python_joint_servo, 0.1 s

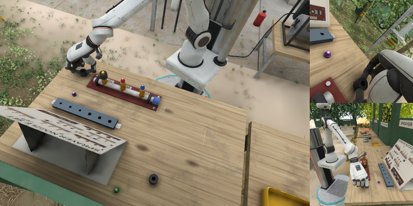R joints 28 20 102 -33 28 31, 634 -327 10, 0 0 -100, 70 -71 0, 14, tips 24 40 154, 25 90 156, 9 61 92, -14 58 83, -30 58 74. Torso joints 399. Camera 946 340 767, -47 -29 -83, -64 76 9
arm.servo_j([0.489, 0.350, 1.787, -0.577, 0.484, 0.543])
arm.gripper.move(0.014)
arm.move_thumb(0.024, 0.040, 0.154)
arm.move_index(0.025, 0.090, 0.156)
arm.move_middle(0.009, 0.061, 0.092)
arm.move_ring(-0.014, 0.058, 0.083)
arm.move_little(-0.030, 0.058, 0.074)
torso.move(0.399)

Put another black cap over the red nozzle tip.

arm.servo_j([0.499, 0.334, 1.782, -0.499, 0.488, 0.427])
arm.gripper.move(0.000)
arm.move_thumb(0.024, 0.047, 0.152)
arm.move_index(0.026, 0.083, 0.154)
arm.move_middle(0.009, 0.063, 0.090)
arm.move_ring(-0.014, 0.059, 0.080)
arm.move_little(-0.030, 0.059, 0.072)
